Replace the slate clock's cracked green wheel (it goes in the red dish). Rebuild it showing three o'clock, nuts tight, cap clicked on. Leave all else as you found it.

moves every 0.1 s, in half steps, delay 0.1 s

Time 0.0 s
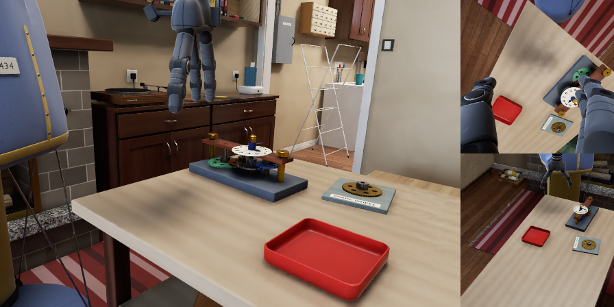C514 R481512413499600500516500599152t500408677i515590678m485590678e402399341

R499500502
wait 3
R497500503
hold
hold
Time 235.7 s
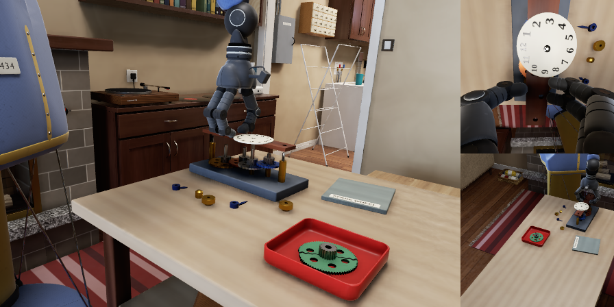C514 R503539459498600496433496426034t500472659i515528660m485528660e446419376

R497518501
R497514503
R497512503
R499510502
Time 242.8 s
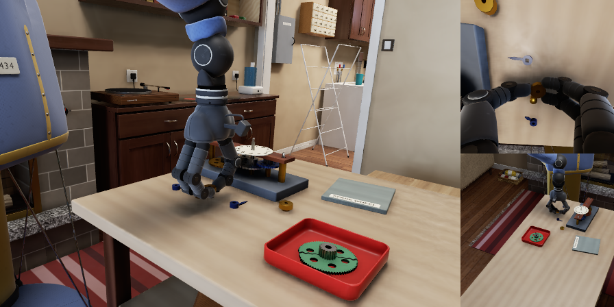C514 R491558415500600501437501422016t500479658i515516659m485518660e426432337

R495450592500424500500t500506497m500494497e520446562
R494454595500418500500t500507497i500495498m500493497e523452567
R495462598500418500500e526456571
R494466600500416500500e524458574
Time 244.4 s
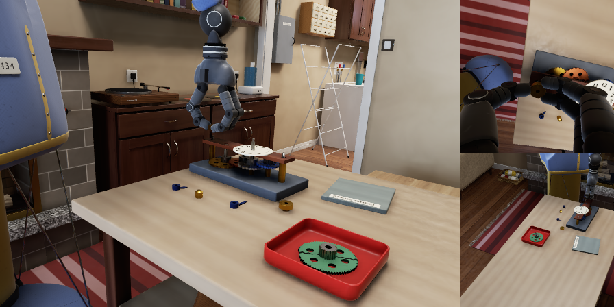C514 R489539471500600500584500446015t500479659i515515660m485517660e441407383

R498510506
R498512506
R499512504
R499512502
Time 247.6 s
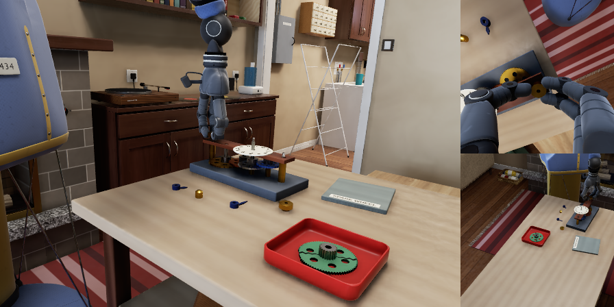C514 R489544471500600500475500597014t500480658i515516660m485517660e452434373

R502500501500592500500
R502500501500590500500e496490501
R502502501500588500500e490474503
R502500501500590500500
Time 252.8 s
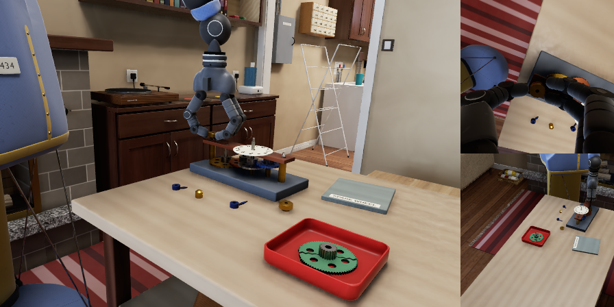C514 R489543471500600500592500462028t500474659i515524660m485524660e434392399

Rt500504500i500497500m500497500
R498502506t500506500i500495500m500495500
Ri500495500
R498500506t500499500i500495500m500495500
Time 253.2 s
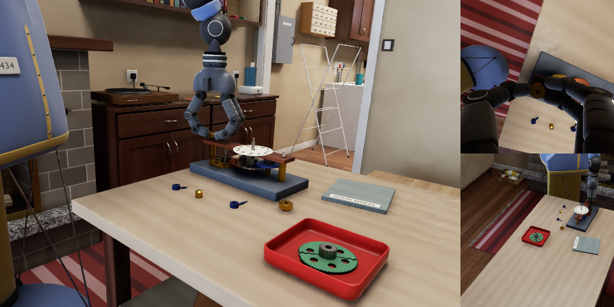C514 R489543472500600500592500462021t500478659i515521660m485521660e434392399

R499500504i500495500m500501500
Ri500495500
R497502503500502500500i500495500
R497502503500520500500t500502499i500500499m500498499
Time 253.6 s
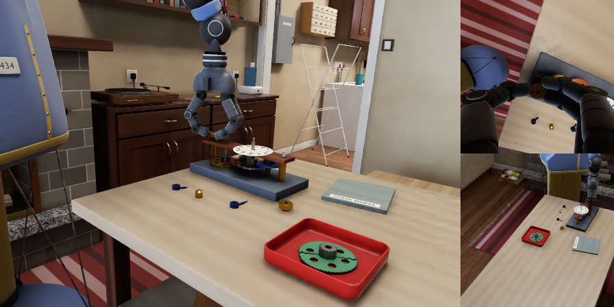C514 R489543472500600500592500461020t500476659i515516660m485522660e434392400

R499500502500544500500t500505498i500498498m500495498e501508490
R499502502500568500500t500507496i500496497m500493497
R499502504500586500500t500507497m500493497
R499500504500596500500i500495499m500493498e514524473
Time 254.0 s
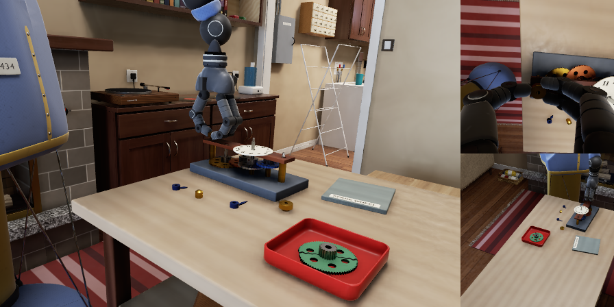C514 R489543472500600500570500428016t500479657i515515659m485520660e435394397

R499500504500598500500i500495498
R499500504500596500500
R499500504500596500500e512524477
R499502504500598500500m500493497
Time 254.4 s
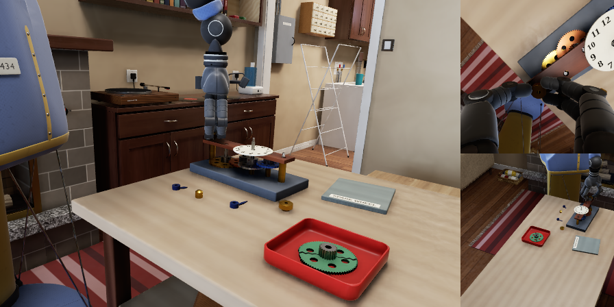C514 R490543472500600500502500400015t500480658i515514659m485520660e439401391

R498502506500598500500e512526479
R498500506500596500500
R498500506500596500500
R500500506500596500500e512524483
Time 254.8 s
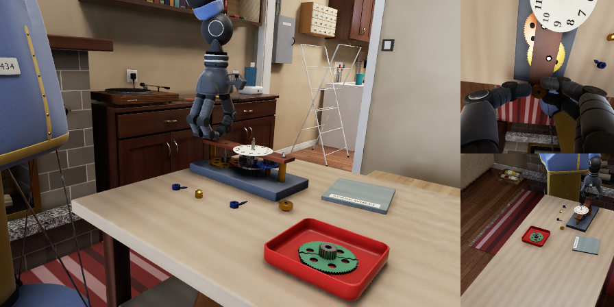C514 R490543471500600500440500420015t500480658i515515659m485520660e442407386

R500500506500596500500
R500500506500598500500e509524486
R500502506500598500500
R500500506498596499500
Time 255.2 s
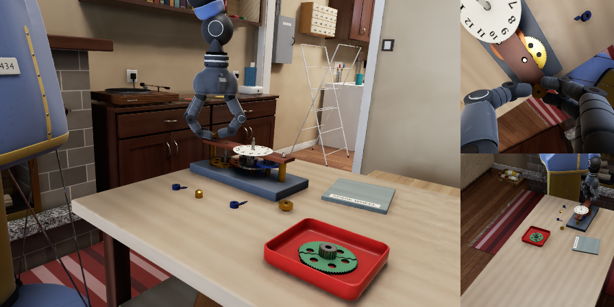C514 R490543471500600500402500482015t500480658i515515659m485520660e444413382

R500500506500596500500i500495498e510522491
R502502507500596500500
R500500506500594500500
R502500507500594500500e509522493
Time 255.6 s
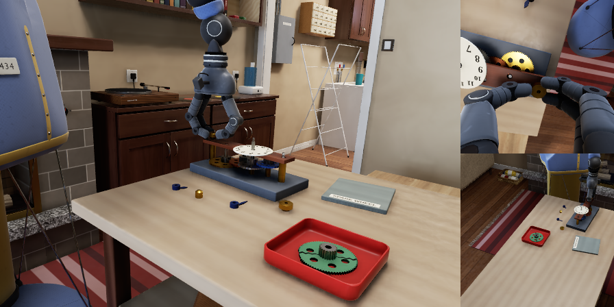C514 R489544471500600500416500554014t500480658i515515659m485519660e446419379

R502500505500594500500
R501500504500592500500e507520492
R501500504499592502500
R501500503499592502500e507520492
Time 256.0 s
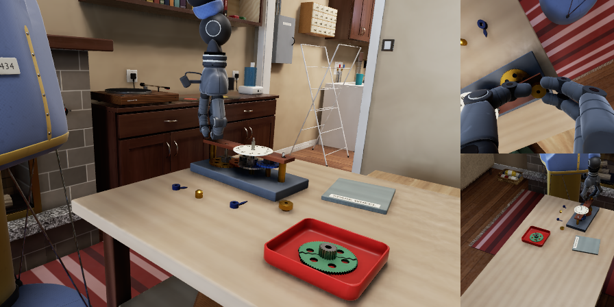C514 R489543471500600500480500598015t500480658i515514659m485519660e448424376

R501500503500592500500
R501500503500594500500e505518491
R501500503500594500500
R502502501500592500500e505518493
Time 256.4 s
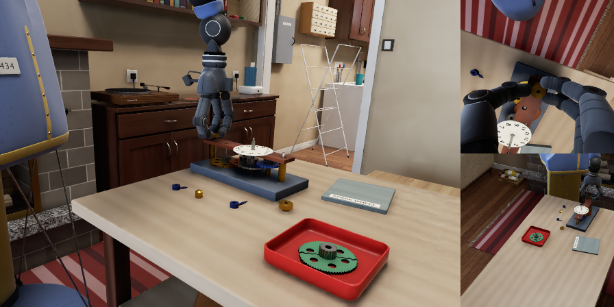C514 R489543472500600500550500587015t500479658i515514659m485519660e450429374

R502502501500592500500
R502500501500594500500
R500500500502588501500e503516491
R500500500500556500500
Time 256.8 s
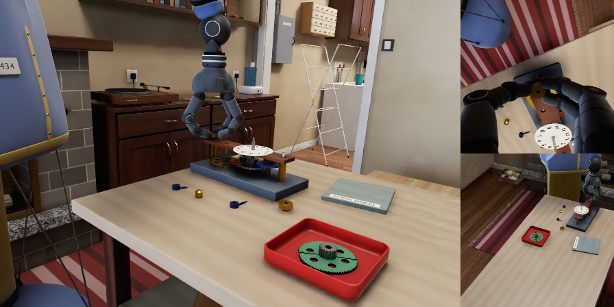C514 R489544472500600500594500533014t500479658i515514659m485519660e452434373

R501500498500520500500
R501500498500504500500
hold
Rt500505498i500496498m500496498
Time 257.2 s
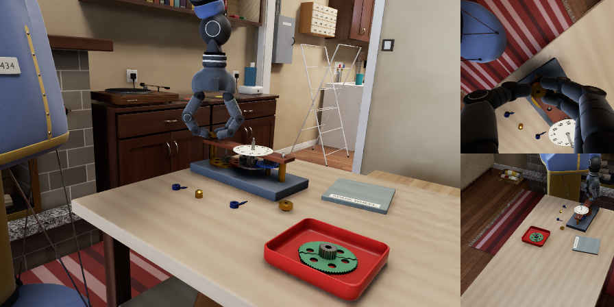C514 R489544472500600500599500516014t500479658i515514659m485519660e452435373

R499500497500498500500t500502499i500499499m500498499e494490498
R499500497500496500500t500499500i500501500m500501500e491480501
R501500498500486500500t500498500i500502500m500502500e491480501
R501502498500472500500t500497500i500503500m500503500
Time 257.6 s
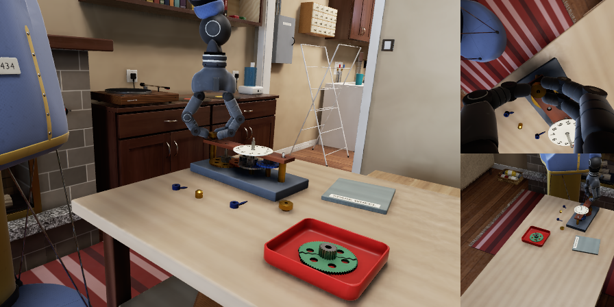C514 R489543472500600500598500519017t500478658i515516660m485520660e452433373

R499502497500446500500t500496500i500504500m500504500
R498502499500418500500t500496500i500508500e492480504
R500500500500406500500t500498500i500507500
R499500502498404499500i500506500e491474507
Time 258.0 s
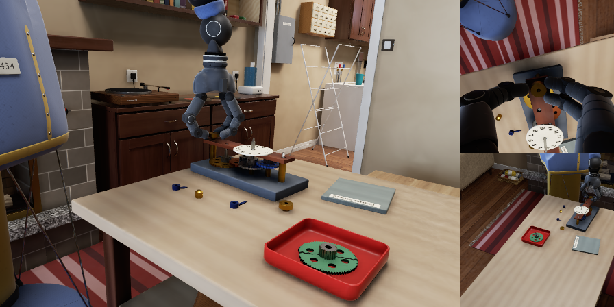C514 R489544471500600500579500562026t500474658i515522660m485523660e450430374

R499502502498404499500i500501500
R501500503500404500500e489474507
R502500501500404500500t500501501
R499500502500406500500e490474509
